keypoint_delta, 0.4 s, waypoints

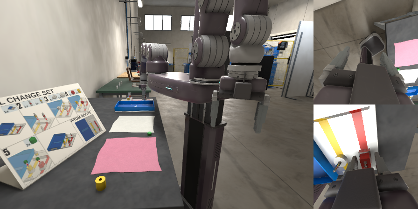R -120 348 1404, 0 100 0, -7 0 100, 52. L 207 166 370, 0 100 -1, -93 0 36, 94. Base. Camera 1236, 0 29 96, 100 -1 0

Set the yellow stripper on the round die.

R500460490500500500500500500 L500500499501500502500500501 B500500500
